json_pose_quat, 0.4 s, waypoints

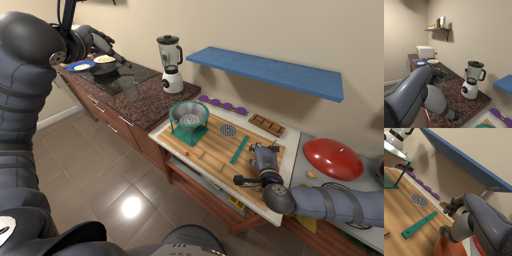R 463 -196 996, 56 -2 -83, 83 -6 56, 31, tips 15 24 124, 24 69 125, 6 70 125, -10 40 66, -21 39 60. L 536 318 1350, 72 -28 -63, -59 -73 -34, 96, tips 15 12 123, 21 -106 124, 4 -106 125, -13 -107 122, -28 -104 102. Base. Camera 129 13 1482, 68 11 -73, 17 -99 0
{"right": {"position": [0.463, -0.196, 0.996], "rotation": [0.210, 0.697, 0.654, 0.206], "gripper": 0.031, "thumb": [0.015, 0.024, 0.124], "index": [0.024, 0.069, 0.125], "middle": [0.006, 0.070, 0.125], "ring": [-0.010, 0.040, 0.066], "little": [-0.021, 0.039, 0.060]}, "left": {"position": [0.536, 0.318, 1.350], "rotation": [0.018, -0.825, 0.368, -0.428], "gripper": 0.096, "thumb": [0.015, 0.012, 0.123], "index": [0.021, -0.106, 0.124], "middle": [0.004, -0.106, 0.125], "ring": [-0.013, -0.107, 0.122], "little": [-0.028, -0.104, 0.102]}, "base": [0.000, 0.000, 0.000]}

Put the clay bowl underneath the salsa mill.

{"right": {"position": [0.395, -0.282, 0.951], "rotation": [0.230, 0.692, 0.648, 0.218]}}
